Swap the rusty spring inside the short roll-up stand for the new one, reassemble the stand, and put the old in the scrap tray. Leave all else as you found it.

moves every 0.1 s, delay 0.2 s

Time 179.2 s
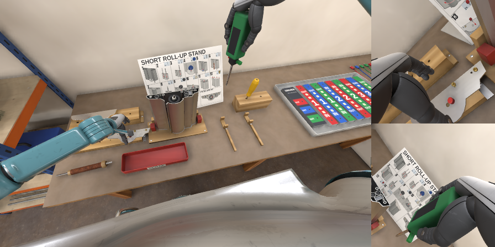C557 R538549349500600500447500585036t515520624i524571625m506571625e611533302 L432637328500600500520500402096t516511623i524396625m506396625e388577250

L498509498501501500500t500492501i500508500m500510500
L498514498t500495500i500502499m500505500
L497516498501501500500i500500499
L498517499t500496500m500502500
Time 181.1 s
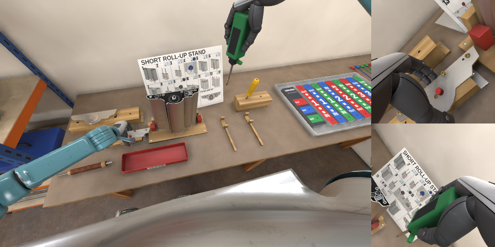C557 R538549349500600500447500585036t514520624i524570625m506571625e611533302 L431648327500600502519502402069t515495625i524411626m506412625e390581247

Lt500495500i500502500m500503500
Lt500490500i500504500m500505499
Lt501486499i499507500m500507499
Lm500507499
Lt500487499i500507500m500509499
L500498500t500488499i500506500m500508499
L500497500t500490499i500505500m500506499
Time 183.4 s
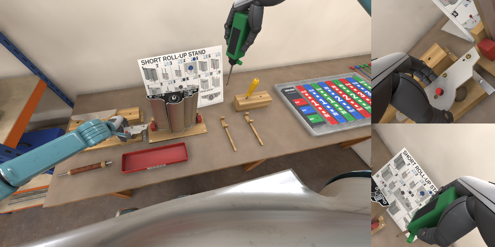C557 R538549349500600500447500585036t514520624i524570625m506571625e611533302 L431637327500600502519502402062t515492624i524415625m507415625e387577248

L497451500500499500500e491481505
L498448500e492479506
L499447501e494479508
L502448502e497480512
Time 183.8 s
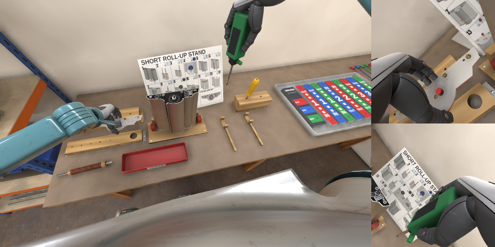C557 R538549349500600500447500585036t514520624i524570625m506571625e611533302 L429617327500600502521502402062t515492624i524415625m507415625e383569249

L507451503e501482516
L514455504e506484521
Rt504531491 L519459505
L527468506
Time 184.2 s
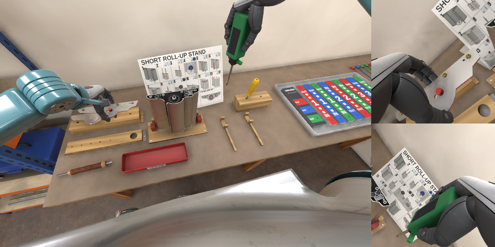C557 R538549349500600500447500585036t514520624i524570625m506571625e611533302 L431595328500600502521502402062t515492624i524415625m507415625e381561253

L533476508
L538484510
L542490510
L545496510
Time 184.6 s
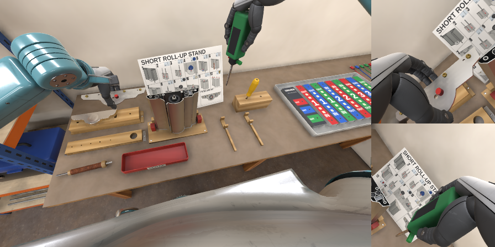C557 R538549349500600500447500585036t515520624i524571625m506571625e611533302 L444582331500600502520502402062t515492624i524415625m507415625e388556265

L546500511e536497527
L546502511
L546502511
L544503510e535492519
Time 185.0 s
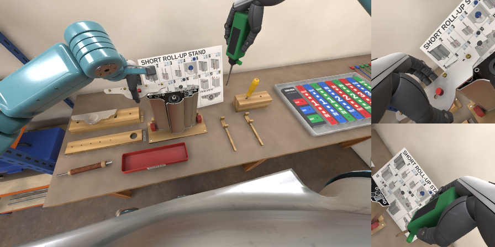C557 R538549349500600500447500585036t515520624i524571625m506571625e611533302 L463581335499600501521502402062t515492624i524415625m507415625e403556278

L540504509e531487516
L533504507e527492512
L528505506e525498508
L521506505
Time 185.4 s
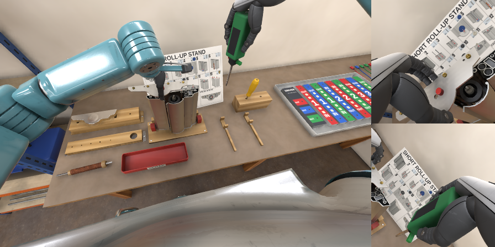C557 R538549349500600500447500585036t515520624i524571625m506571625e610533302 L481583340499600502521502402062t515492624i524415625m507415625e419552287

L515506503
L510506501
L507504501
hold
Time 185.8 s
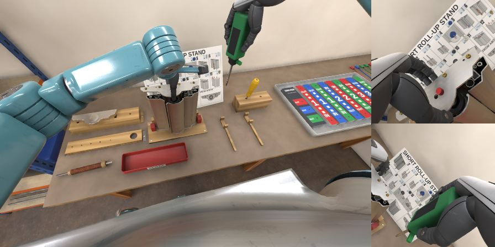C557 R538549349500600500447500585036t515520624i524571625m506571625e610533302 L490585342499600502521502402062t515492624i524415625m507415625e427552289

L501500500
hold
hold
L500502500500499499500
L500505500501498498500
